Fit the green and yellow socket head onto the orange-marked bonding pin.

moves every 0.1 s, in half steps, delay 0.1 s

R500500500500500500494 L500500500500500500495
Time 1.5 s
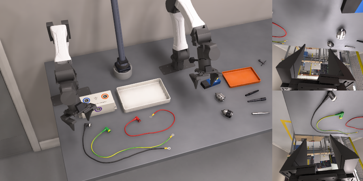C549 R452787453534586462570504571075 L593790513518581444598492520075

R497500502504512499500 L508494494497502492500
R495500506513528498487 L521484485491508480491
R497502510524550495500 L525474473485514464500
R505504514534570493494 L523462459479522449486
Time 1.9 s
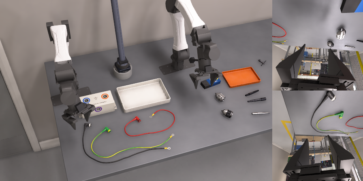C549 R452787454533587462572502569062 L594789513519580444598491519075

R514506512539584489500 L495456447474530440500
R525508512542596487494 L457456440473534434495
R535512515546600485500 L422464435475538437500
R544516518547602484493 L393480436480538441495
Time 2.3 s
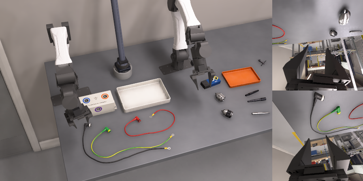C549 R454789455526591468590489542050 L590784506526569432595470506056

R551526523547600484500 L382482437479536446500
R555536532550598484494 L380474438478532452496
R561540530549596483500 L378470439476530456500
R569542525551596479493 L375466441476528456495
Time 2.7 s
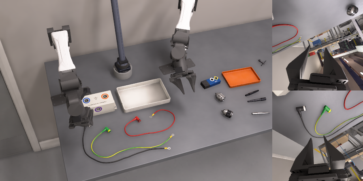C549 R460792458522595477597477500037 L569782498521558421586451487047

R568548523551594479500 L365464444476530459500
R562554522551592479496 L353462445476532459500
R553554519546584482500 L342458443474534460500
R538550515541574486500 L335458443472536461500
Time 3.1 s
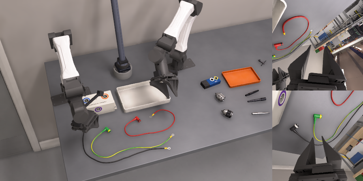C549 R467798461522597488587475458026 L549783492515550415571435474042

R528544512535560487500 L343466447476534463500
R520540511527546490500 L360474455480532468500
R513534511521534492500 L387480465484526474500
R507526510517522496500 L414484475489520481500
